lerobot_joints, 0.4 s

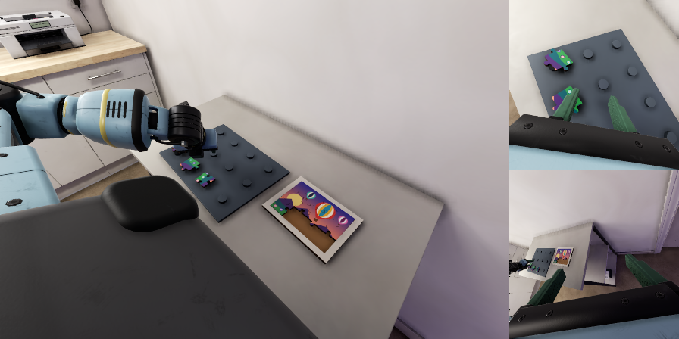R joints 43 65 42 131 106 -100 -147, 360 -377 356, 62 46 -63, 31 -89 -34, 110. L joints 95 91 -85 124 -136 75 93, 427 534 74, 39 44 -81, 75 -66 0, 54. Torso joints 413. Base. Head 44 45. Camera 169 57 502, 51 49 -71, 70 -72 0
{"right_j1.pos": 42.7, "right_j2.pos": 65.2, "right_j3.pos": 42.4, "right_j4.pos": 130.7, "right_j5.pos": 105.8, "right_j6.pos": -100.1, "right_j7.pos": -147.5, "right_grip.pos": 100, "left_j1.pos": 94.6, "left_j2.pos": 91.2, "left_j3.pos": -84.9, "left_j4.pos": 124.3, "left_j5.pos": -136.0, "left_j6.pos": 74.8, "left_j7.pos": 92.7, "left_grip.pos": 49, "t1.pos": 412.9, "forward.pos": 0.0, "left.pos": 0.0, "turn_left.pos": 0.0, "pan.pos": 44.0, "tilt.pos": 44.9}

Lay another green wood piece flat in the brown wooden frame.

{"right_j1.pos": 42.5, "right_j2.pos": 64.9, "right_j3.pos": 42.3, "right_j4.pos": 130.8, "right_j5.pos": 105.6, "right_j6.pos": -100.2, "right_j7.pos": -147.6, "right_grip.pos": 100, "left_j1.pos": 102.9, "left_j2.pos": 84.5, "left_j3.pos": -91.6, "left_j4.pos": 107.7, "left_j5.pos": -128.8, "left_j6.pos": 89.9, "left_j7.pos": 114.0, "left_grip.pos": 49, "t1.pos": 414.2, "forward.pos": -0.1, "left.pos": 0.1, "turn_left.pos": 0.0, "pan.pos": 44.0, "tilt.pos": 44.9}
